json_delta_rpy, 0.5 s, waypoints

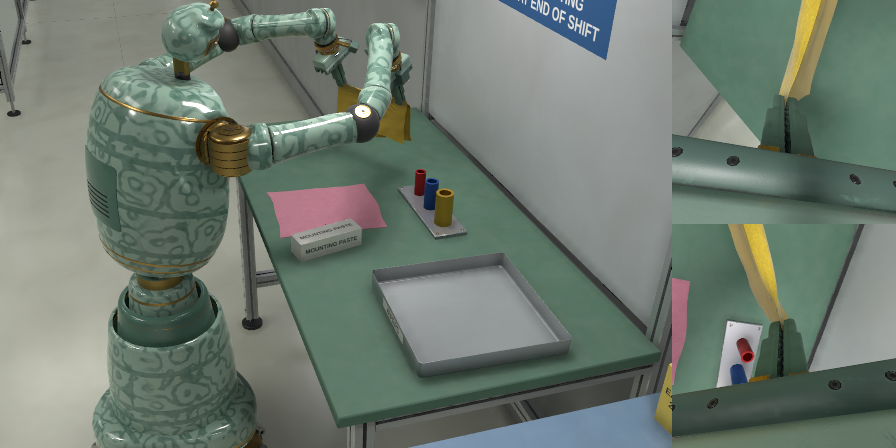R 694 -159 249, 41 7 -91, 90 15 41, 2. L 654 52 249, 42 6 -91, -89 -16 -42, 2. Base. Camera -709 -1663 1048, 53 68 -50, 79 -62 0

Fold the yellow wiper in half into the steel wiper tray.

{"right": {"position": {"x": 0.3, "y": -1.3, "z": -0.5}, "rotation": {"roll": 0.2, "pitch": 0.1, "yaw": -0.1}, "grip": 0.01}, "left": {"position": {"x": 0.0, "y": -1.1, "z": 0.0}, "rotation": {"roll": 0.4, "pitch": -0.1, "yaw": 0.1}, "grip": 0.00}, "base": {"forward": 0.2, "left": -124.1, "turn_left": -11.8}}
